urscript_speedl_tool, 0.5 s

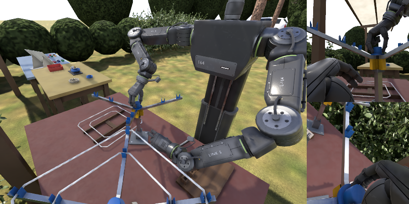R -81 394 629, 2 100 0, -71 1 -70, 24, tips 11 20 104, 20 57 105, 5 57 105, -8 36 47, -18 35 43. L 20 482 489, -21 53 82, 84 53 -12, 40, tips 12 -13 105, 20 -66 105, 5 -65 105, -9 -34 55, -18 -33 50. Base. Camera 641, 0 52 86, 100 -1 0

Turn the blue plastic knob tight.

speedl(in_tool([0.000, 0.000, -0.001, -0.02, 0.01, 0.22]), a=5) # right
rq_move(227) # right
set_thumb([0.004, 0.002, 0.000]) # right
set_index([0.000, 0.000, 0.000]) # right
set_middle([0.000, 0.000, 0.000]) # right
set_ring([0.000, 0.000, 0.000]) # right
set_little([0.000, 0.000, 0.000]) # right
speedl(in_tool([0.000, 0.000, 0.000, 0.00, 0.00, 0.00]), a=5) # left
rq_move(127) # left
set_thumb([0.000, 0.000, 0.000]) # left
set_index([0.000, 0.000, 0.000]) # left
set_middle([0.000, 0.000, 0.000]) # left
set_ring([0.000, 0.000, 0.000]) # left
set_little([0.000, 0.000, 0.000]) # left
set_base([0.000, 0.000, 0.000])
